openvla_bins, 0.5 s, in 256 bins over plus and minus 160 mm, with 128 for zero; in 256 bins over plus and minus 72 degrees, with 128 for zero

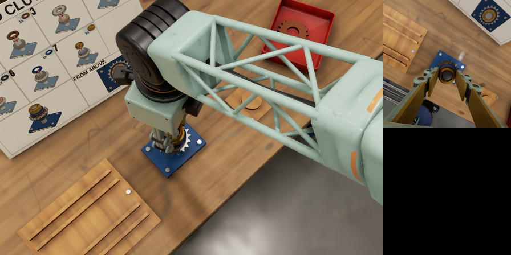R -40 5 865, 0 35 94, 42 -85 31, 49. Camera 930, 1 -34 -94

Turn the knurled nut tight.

128 128 128 128 127 125 93
